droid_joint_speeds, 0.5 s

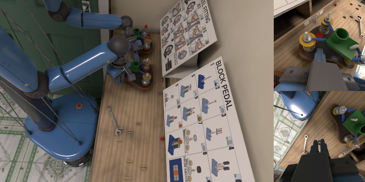R joints -26 3 110 0 -112 -113, 409 -56 147, 2 0 -100, 65 76 1, 12. L joints 8 -2 88 46 -71 -77, 500 118 66, 37 -64 -68, -87 -50 -1, 0. Torso joints 815. Base. Camera 432 -544 865, 7 52 -85, 99 3 11

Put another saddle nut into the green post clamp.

[-0.40, 0.40, -0.47, 0.00, 0.05, -0.55, 0.93, 0.00, 0.00, 0.00, 0.00, 0.00, 0.00, 1.00, 0.000, 0.000, 0.000, 0.000]
